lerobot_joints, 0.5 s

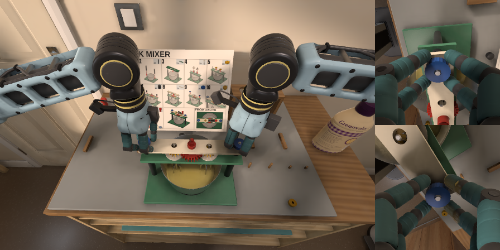R joints 105 47 -94 122 102 -90 108, 379 -129 1059, 0 0 -100, 84 -54 0, 15, tips 19 -15 131, 19 16 131, -19 16 131, -19 -16 131. L joints 89 41 -78 120 95 -100 -108, 384 109 1058, 0 0 -100, 99 -12 0, 15, tips 18 15 131, 19 -15 131, -19 -16 131, -19 16 131. Torso joints 732. Base. Head 0 50. Camera 131 0 1428, 64 0 -77, 0 -100 0
{"right_j1.pos": 105.0, "right_j2.pos": 46.6, "right_j3.pos": -94.0, "right_j4.pos": 122.3, "right_j5.pos": 102.2, "right_j6.pos": -90.4, "right_j7.pos": 108.1, "right_grip.pos": 13, "right_thumb_x.pos": 18.6, "right_thumb_y.pos": -15.5, "right_thumb_z.pos": 130.8, "right_index_x.pos": 18.6, "right_index_y.pos": 15.8, "right_index_z.pos": 131.3, "right_middle_x.pos": -18.6, "right_middle_y.pos": 15.7, "right_middle_z.pos": 130.9, "right_ring_x.pos": -18.6, "right_ring_y.pos": -15.6, "right_ring_z.pos": 131.0, "left_j1.pos": 88.7, "left_j2.pos": 41.4, "left_j3.pos": -77.6, "left_j4.pos": 119.8, "left_j5.pos": 94.7, "left_j6.pos": -100.4, "left_j7.pos": -108.0, "left_grip.pos": 13, "left_thumb_x.pos": 18.5, "left_thumb_y.pos": 15.4, "left_thumb_z.pos": 131.1, "left_index_x.pos": 18.6, "left_index_y.pos": -15.4, "left_index_z.pos": 131.0, "left_middle_x.pos": -18.6, "left_middle_y.pos": -15.8, "left_middle_z.pos": 131.1, "left_ring_x.pos": -18.6, "left_ring_y.pos": 15.7, "left_ring_z.pos": 131.1, "t1.pos": 732.1, "forward.pos": 0.0, "left.pos": 0.0, "turn_left.pos": 0.0, "pan.pos": 0.1, "tilt.pos": 50.0}

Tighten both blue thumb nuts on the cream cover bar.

{"right_j1.pos": 101.9, "right_j2.pos": 46.8, "right_j3.pos": -90.7, "right_j4.pos": 122.4, "right_j5.pos": 100.9, "right_j6.pos": -92.3, "right_j7.pos": 40.6, "right_grip.pos": 14, "right_thumb_x.pos": 18.6, "right_thumb_y.pos": -15.5, "right_thumb_z.pos": 130.8, "right_index_x.pos": 18.6, "right_index_y.pos": 16.4, "right_index_z.pos": 130.9, "right_middle_x.pos": -18.6, "right_middle_y.pos": 15.6, "right_middle_z.pos": 130.9, "right_ring_x.pos": -18.6, "right_ring_y.pos": -15.5, "right_ring_z.pos": 131.1, "left_j1.pos": 91.1, "left_j2.pos": 41.5, "left_j3.pos": -79.8, "left_j4.pos": 119.5, "left_j5.pos": 95.9, "left_j6.pos": -99.1, "left_j7.pos": -39.9, "left_grip.pos": 13, "left_thumb_x.pos": 18.5, "left_thumb_y.pos": 15.3, "left_thumb_z.pos": 131.1, "left_index_x.pos": 18.6, "left_index_y.pos": -14.8, "left_index_z.pos": 131.1, "left_middle_x.pos": -18.6, "left_middle_y.pos": -15.6, "left_middle_z.pos": 131.1, "left_ring_x.pos": -18.6, "left_ring_y.pos": 15.4, "left_ring_z.pos": 131.4, "t1.pos": 731.1, "forward.pos": -0.1, "left.pos": 0.0, "turn_left.pos": 0.0, "pan.pos": 0.2, "tilt.pos": 50.0}
